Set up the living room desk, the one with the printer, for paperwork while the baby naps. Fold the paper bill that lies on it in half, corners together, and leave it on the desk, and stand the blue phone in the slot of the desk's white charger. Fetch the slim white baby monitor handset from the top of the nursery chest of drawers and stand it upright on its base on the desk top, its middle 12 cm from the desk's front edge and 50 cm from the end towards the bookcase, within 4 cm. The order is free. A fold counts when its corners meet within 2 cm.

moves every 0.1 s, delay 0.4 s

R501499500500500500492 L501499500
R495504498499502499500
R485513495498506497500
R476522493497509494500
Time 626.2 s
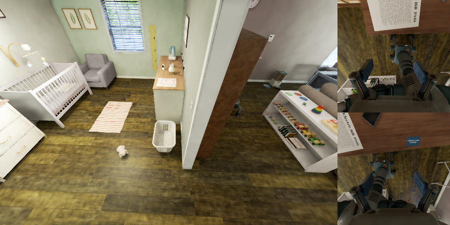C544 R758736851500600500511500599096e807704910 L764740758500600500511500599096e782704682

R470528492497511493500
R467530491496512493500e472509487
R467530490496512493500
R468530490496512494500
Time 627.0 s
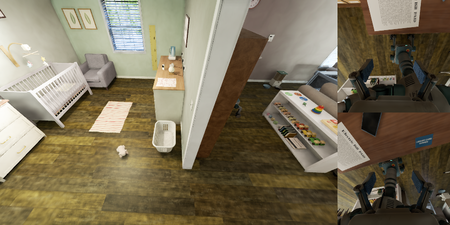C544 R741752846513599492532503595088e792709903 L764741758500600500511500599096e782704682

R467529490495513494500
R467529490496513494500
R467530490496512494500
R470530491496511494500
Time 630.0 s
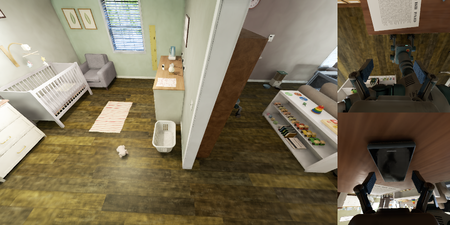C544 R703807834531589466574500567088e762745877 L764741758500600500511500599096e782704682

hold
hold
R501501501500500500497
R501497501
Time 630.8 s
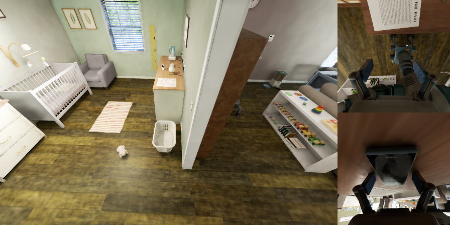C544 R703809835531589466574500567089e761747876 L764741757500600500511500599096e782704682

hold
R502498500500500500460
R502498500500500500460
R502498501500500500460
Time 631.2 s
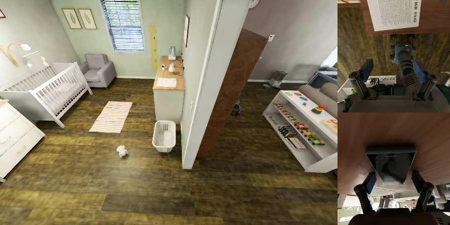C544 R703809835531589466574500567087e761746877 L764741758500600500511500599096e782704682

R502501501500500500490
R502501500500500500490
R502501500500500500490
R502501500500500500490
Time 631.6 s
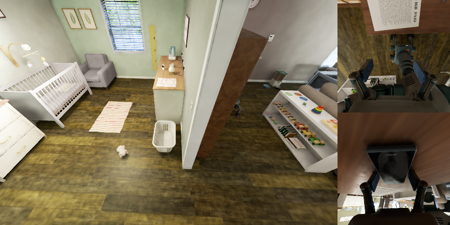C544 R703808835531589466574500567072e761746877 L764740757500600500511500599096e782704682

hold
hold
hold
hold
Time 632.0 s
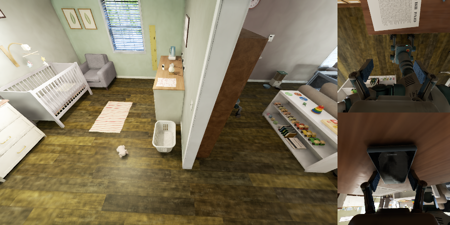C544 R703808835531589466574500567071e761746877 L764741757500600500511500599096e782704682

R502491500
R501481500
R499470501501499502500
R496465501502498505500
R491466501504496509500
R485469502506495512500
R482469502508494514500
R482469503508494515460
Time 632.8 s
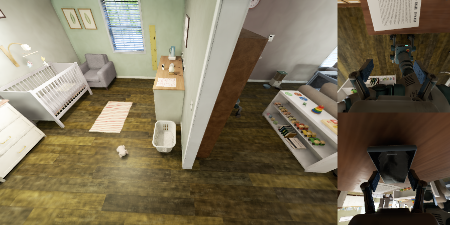C544 R702802835530589467574500568072e762742877 L764741757500600500511500599096e782704682

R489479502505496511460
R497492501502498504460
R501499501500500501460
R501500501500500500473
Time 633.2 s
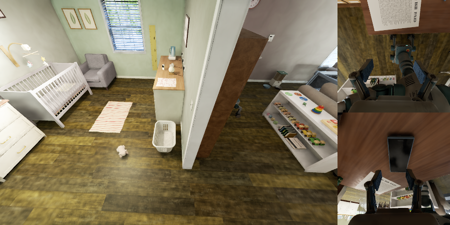C544 R696788835517595476568506573062e763733875 L764741757500600500511500599096e782704682

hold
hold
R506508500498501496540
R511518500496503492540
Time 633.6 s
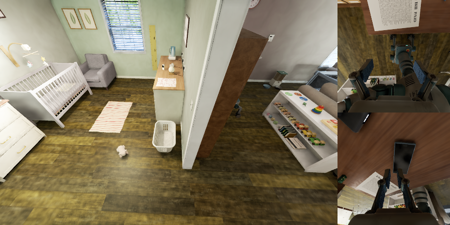C544 R693783835509598480564510576006e764730874 L764741757500600500511500599096e782704682

R514526500495504490540
R516529500494504489540
R516529500494503489540
R515525501494503489540
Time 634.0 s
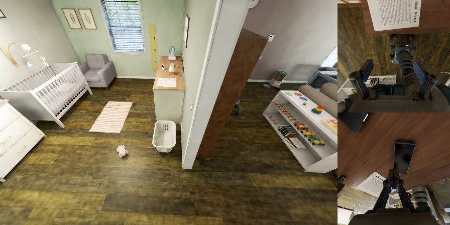C544 R693784835511597480565509576000e763731874 L764740757500600500511500599096e782704682

R511518500496503492525
R507510500498502496500
R504503500499500498500
hold
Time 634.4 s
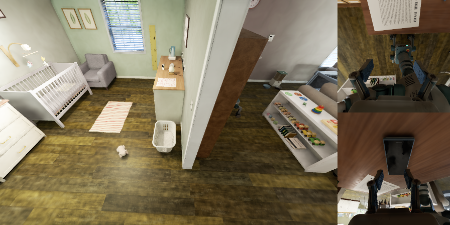C544 R699795835523593472570504572053e762740876 L764741757500600500511500599096e782704682

R502499500500500500500
hold
hold
R502502500
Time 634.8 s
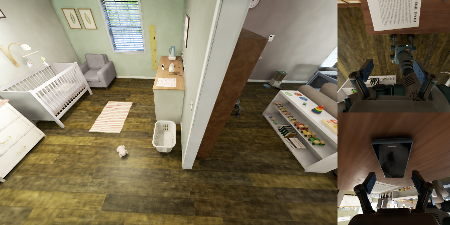C544 R702802836532589467572500570088e761745876 L764740757500600500511500599096e782704682

R502507499
R503510499
R503510500
R502508501
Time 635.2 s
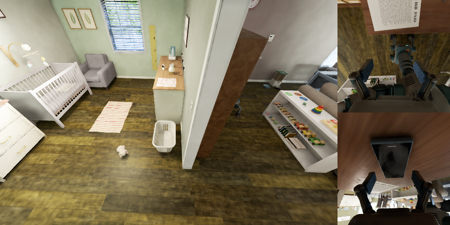C544 R702803835532589467572500570088e761745876 L764741757500600500511500599096e782704682

R501505500
R501502500
hold
hold
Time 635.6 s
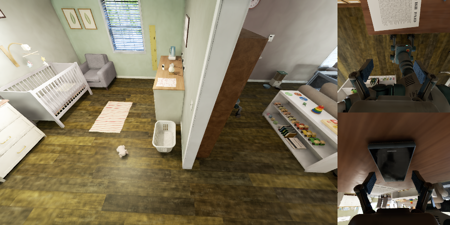C544 R703807835532589467572500570088e761747876 L764741757500600500511500599096e782704682

R502499500500500501460
R502499500500500500460
R502498501500500500460
R502500499500500500460
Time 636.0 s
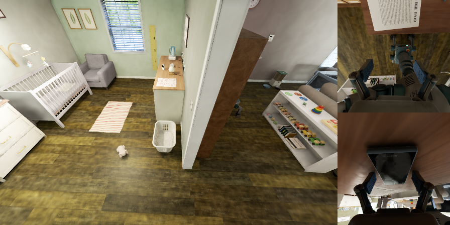C544 R702809835532589467572500570088e761748876 L764741757500600500511500599096e782704682

R502501499500500500490
R502501499499500500490
R502501499500500500490
hold
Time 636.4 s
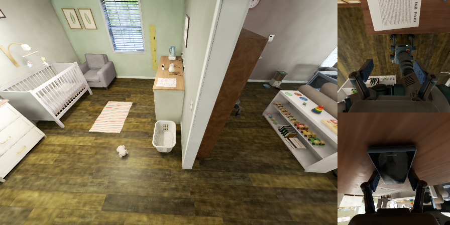C544 R702808835532589467572500570072e761748876 L764740757500600500511500599096e782704682

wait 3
R502491500
R501481500
R498470501501499503500e500484495
R496465501502498505500
R491464501504496509500
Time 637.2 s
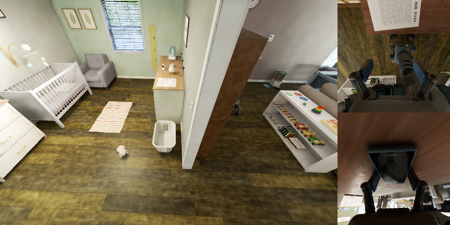C544 R702808835532589467572500569071e761748876 L764741758500600500511500599096e782704682

R486466502506495512500
R483467502507494514500
R482468502507494515500
R482469502508494516500
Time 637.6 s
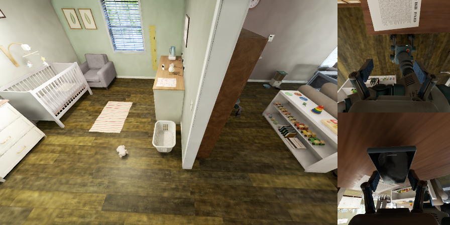C544 R701796836528591470570502571071e762741876 L764740757500600500511500599096e782704682

R482472503508494516500
R482477503507494516500
R482482502507494516500
R482487502507494515500
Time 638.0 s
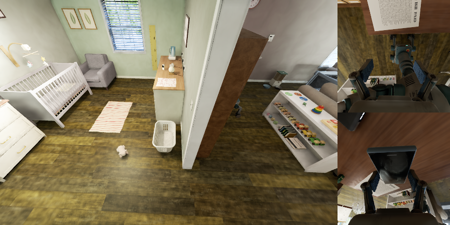C544 R692782836510598481562509578071e763732873 L764741757500600500511500599096e782704682

R482489502507494515500e503492496
R482492503507494516500
R482493503507494516500
R482495503507494516500
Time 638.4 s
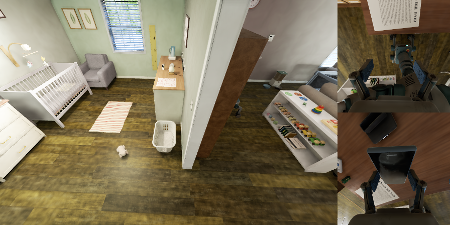C544 R685775837490599490553513583071e765725872 L764741757500600500511500599096e782704682

R482495502507494516500
R482496502507494516500
R482496503507494516500
R482496503507493515500
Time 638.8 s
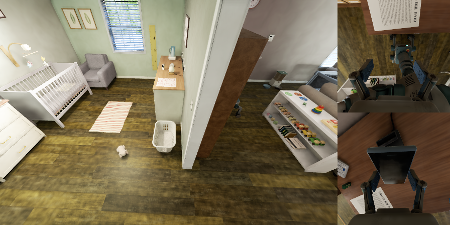C544 R676772837468595499542515590071e766721872 L764741757500600500511500599096e782704682

R482495502507493515500
R483495502507494516500
R483495502507494516500
R483495503507494516500
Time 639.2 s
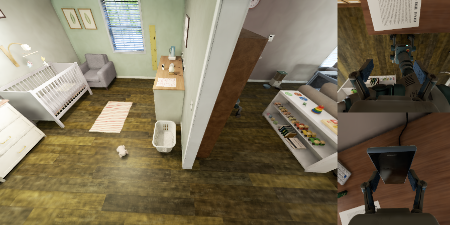C544 R666770838444583504528514595071e767720873 L764741757500600500511500599096e782704682

R483496502507494516500e495512501
R484497502507494515500
R485500502506495513500
R490505501504496510500e493518501
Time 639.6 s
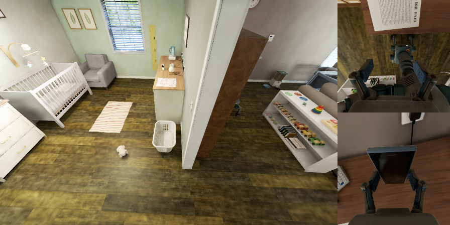C544 R658769838426567506516509598071e767720874 L764741757500600500511500599096e782704682

R495510501503498507500e493522504 Le498501501
R498513502
R500512501
R502507501
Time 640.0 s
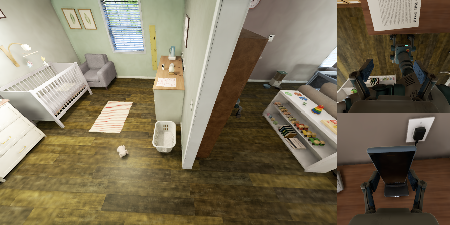C544 R651768839415552505507502600071e766723874 L764741757500600500511500599096e782704682

hold
R502498501
hold
hold
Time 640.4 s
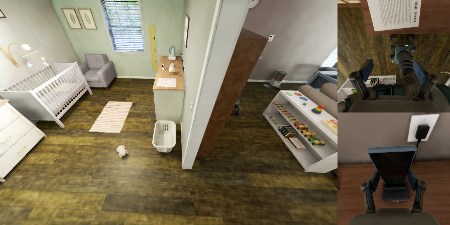C544 R649774839411546504505500600071e764729875 L764740757500600500511500599096e782704682

R502501501
R503505502
R503508503
R502509502
R502509501
R502509500
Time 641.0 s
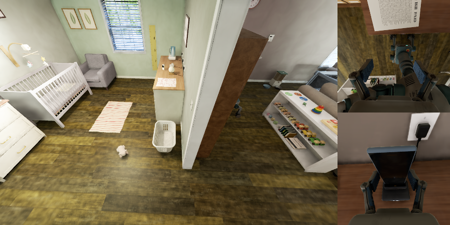C544 R649775839412546505505500600071e764730876 L764741757500600500511500599096e782704682

R502509500
R502509501
R501508501
R501506501
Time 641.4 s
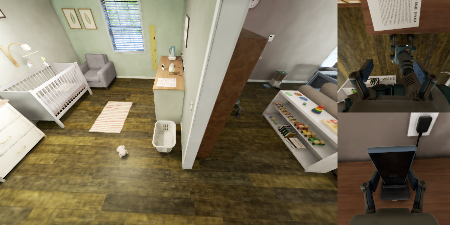C544 R649780839412546505505500600071e764733876 L764741757500600500511500599096e782704682

R502503500
hold
hold
hold
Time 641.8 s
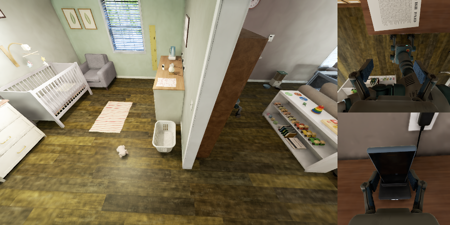C544 R649785839411546505505500600071e763735876 L764741757500600500511500599096e782704682

R501501500500499500525
R501499500
R501497501500500500500
hold
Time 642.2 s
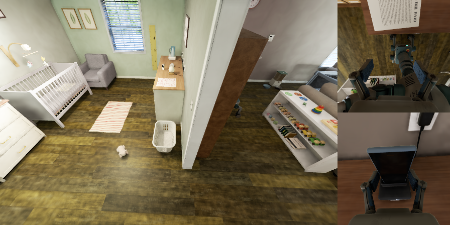C544 R649785839411546505505500600071e763736876 L764741757500600500511500599096e782704682

hold
hold
hold
hold
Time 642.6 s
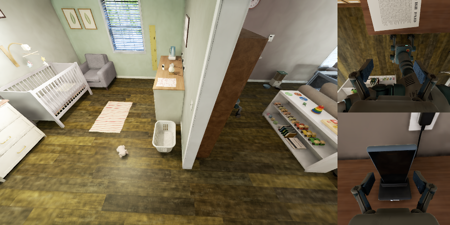C544 R649785839411545504504500600096e763736877 L763741757501600500511500599096e782704682

hold
R513495499
R525492499
R533489499499500500500
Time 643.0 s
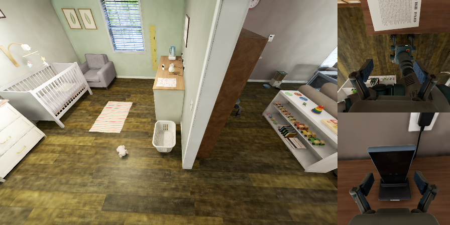C544 R649785840411545504505500600096e763736877 L764741757500600500511500599096e782704682

R536489500497499499500
R534489502494498498500
R532491504491498497500
R529493506489497495500
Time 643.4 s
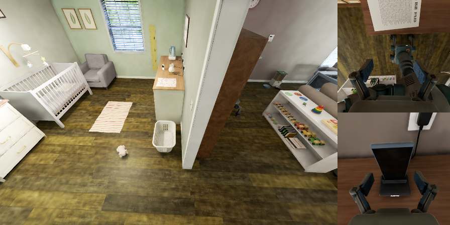C544 R654783839411545504505500600096e765734881 L764741757501600500511500599096e782704682

R527493508487496494500e520494524
R526493509485496494500
R526493509484496494500
R526494509483496494500
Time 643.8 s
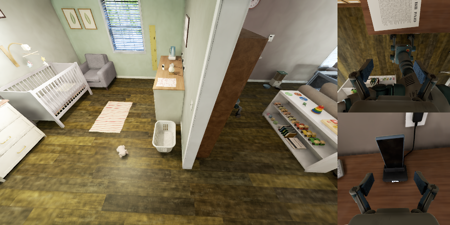C544 R668779840412548499503508600096e772729892 L764741757500600500511500599096e782704682

R525494509483495493500
R525494509483495493500
R525493508484496494500
R522493507486496495500
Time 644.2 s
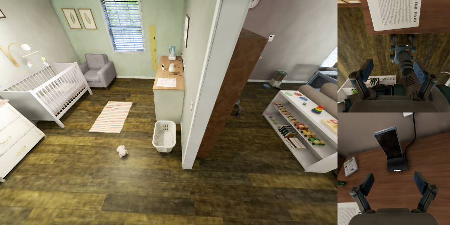C544 R679777844417553483499528596096e782728904 L764741757500600500511500599096e782703682

R518495506488497496500e517499511
R511497503493498497500
hold
R501498499
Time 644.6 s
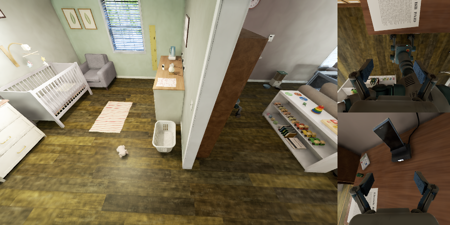C544 R690775848424555465497551586096e793728914 L764740758500600500511500599096e782704682

R501498499500500500500
hold
hold
R501499498
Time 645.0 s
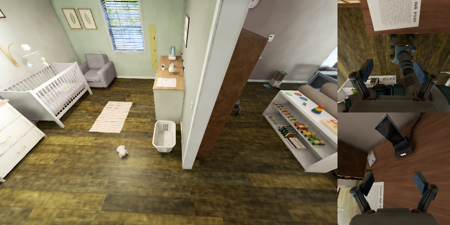C544 R694774849428554456497561580096e798728918 L764740758500600500511500599096e782704682

hold
R501499498
hold
hold
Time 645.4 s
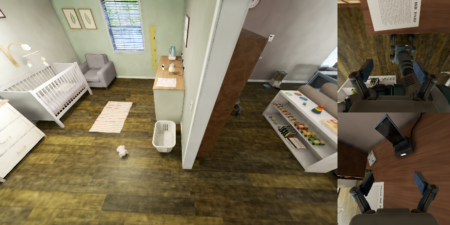C544 R694774850428554456497561579096e798728918 L764740758500600500511500599096e782704682

hold
B499502499
B494507495
B488515489
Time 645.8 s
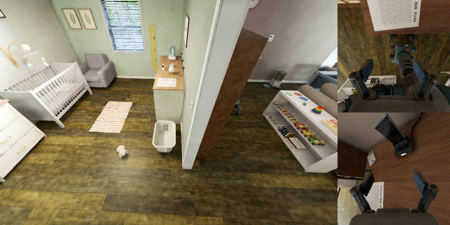C544 R694774849428554456497561579096e797728918 L764740758500600500511500599096e782704682

B482524483
B477532478
B471539473
B467544469
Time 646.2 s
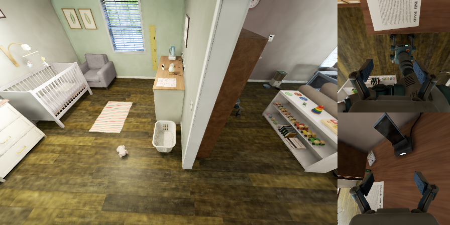C544 R696775850428554457498561579096e799728917 L764741758501600499512501599096e782704681

B465548466
B463551463
B461554461
B460555461
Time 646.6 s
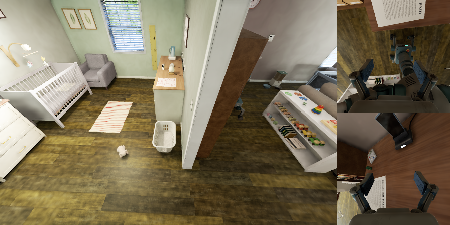C544 R710774844425554462503561579096e815727905 L772741747500600499519500598096e784704671

B460554462
B461552463
B464549465
B467545468
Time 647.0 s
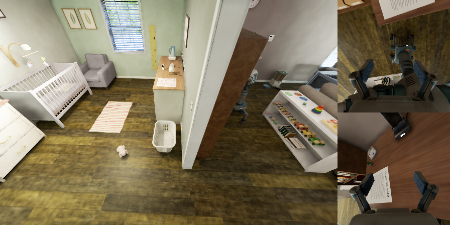C544 R731774835421554471512561578096e841728885 L781740732500600499530500595096e785704656

B471539472
B475533476
B480526482
B486518487
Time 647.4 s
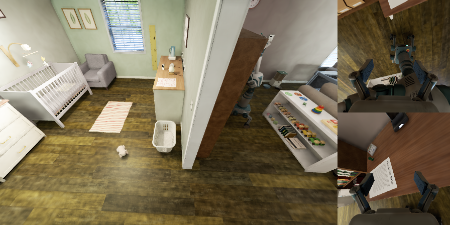C544 R750774824418554480521560577096e866728861 L789740716500600500540500591096e784704640

B493510493
hold
hold
hold
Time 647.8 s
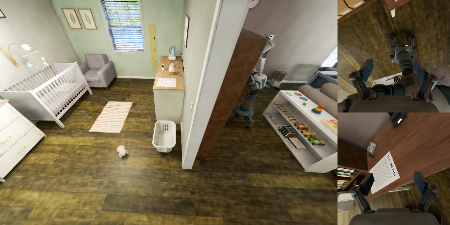C544 R761774816417554486526560575096e881728844 L792741705500600500546500589096e782704630

hold
hold
hold
hold
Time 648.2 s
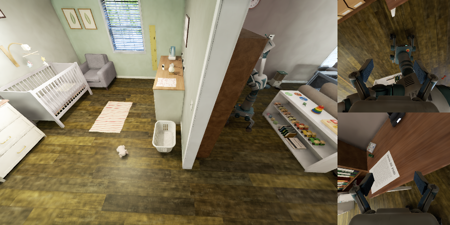C544 R762774816417554486527561575096e884728841 L793741705500600500547500588096e782703629

hold
hold
hold
R501499496499500500500
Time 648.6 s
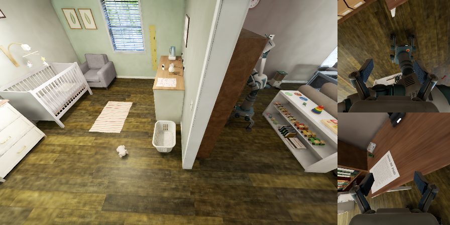C544 R762774816417554486527561575096e883728841 L793740705500600500547500588096e782704628

R500502489494499500500
R499505478488499501500
R498507467482499501500
R499509457475498501500
